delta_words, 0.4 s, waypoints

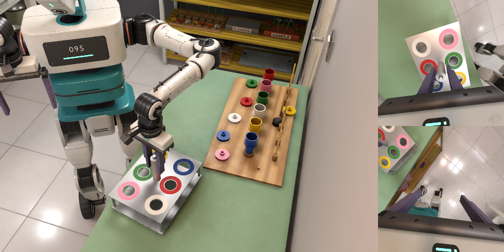R -489 738 805, 0 100 0, -98 0 -21, 128. L -115 911 708, 0 100 0, -80 0 61, 36. Base. Camera 1055, -1 72 70, 100 1 0

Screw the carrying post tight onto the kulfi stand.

R right 0 L right 0 ccw 10 close 16 B500500500
